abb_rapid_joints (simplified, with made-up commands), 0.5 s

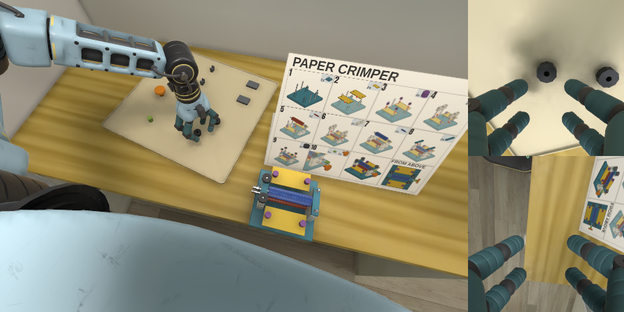R joints 100 91 -76 131 106 -109 28, 323 -342 305, 0 0 -100, 97 24 0, 40, tips 19 -28 131, 19 28 131, -19 28 131, -19 -28 132. L joints 97 55 -123 108 -90 61 22, 423 235 54, -4 -7 -100, 88 -48 0, 33, tips 19 25 131, 19 -25 131, -19 -25 131, -19 25 131. Torso joints 764. Base. Head 19 63. Camera 112 20 603, 43 15 -89, 33 -94 0
T_ROB_R: MoveAbsJ [100.5,91.4,-76.0,130.6,106.1,-108.6,27.7], v10, fine, tool0;
T_ROB_R: g_MoveTo 39.7;
T_ROB_R: Set_thumb [18.6,-28.2,131.1];
T_ROB_R: Set_index [18.6,27.8,131.1];
T_ROB_R: Set_middle [-18.6,27.8,131.4];
T_ROB_R: Set_ring [-18.6,-28.4,131.6];
T_ROB_L: MoveAbsJ [96.8,55.4,-123.5,108.2,-90.2,60.5,21.9], v10, fine, tool0;
T_ROB_L: g_MoveTo 33.3;
T_ROB_L: Set_thumb [18.8,24.8,131.1];
T_ROB_L: Set_index [18.6,-24.7,130.6];
T_ROB_L: Set_middle [-18.6,-24.8,131.1];
T_ROB_L: Set_ring [-18.6,24.6,130.9];
Set_torso [763.7];
Set_base [0.0,0.0,0.0];
Set_head [19.3,63.1];

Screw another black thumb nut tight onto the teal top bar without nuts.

T_ROB_R: MoveAbsJ [100.5,91.5,-76.0,130.6,106.1,-108.6,27.7], v10, fine, tool0;
T_ROB_R: g_MoveTo 39.6;
T_ROB_R: Set_index [18.6,27.9,131.0];
T_ROB_R: Set_middle [-18.6,27.9,131.3];
T_ROB_R: Set_ring [-18.6,-28.5,131.6];
T_ROB_L: MoveAbsJ [92.4,53.0,-124.2,104.7,-92.3,56.6,21.7], v80, fine, tool0;
T_ROB_L: g_MoveTo 23.3;
T_ROB_L: Set_thumb [18.8,19.8,131.1];
T_ROB_L: Set_index [18.6,-17.7,130.6];
T_ROB_L: Set_middle [-18.6,-19.8,131.1];
T_ROB_L: Set_ring [-18.6,19.6,130.9];
Set_base [0.0,0.1,0.0];
